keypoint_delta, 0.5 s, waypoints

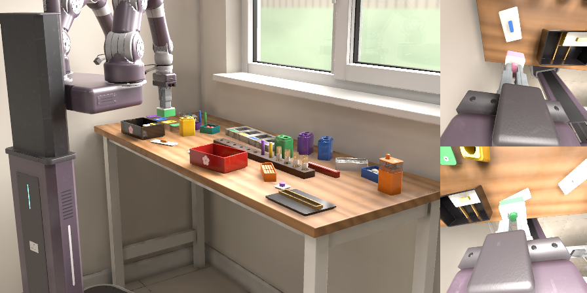R -217 397 2202, 1 100 -1, 62 -1 -79, 16. L -449 380 2481, 0 100 -1, 48 -1 -88, 11. Base. Camera 1371, 0 25 97, 100 1 0

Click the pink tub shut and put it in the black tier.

R454520562509499488488500513 L470497519498500511503500489 B500500500
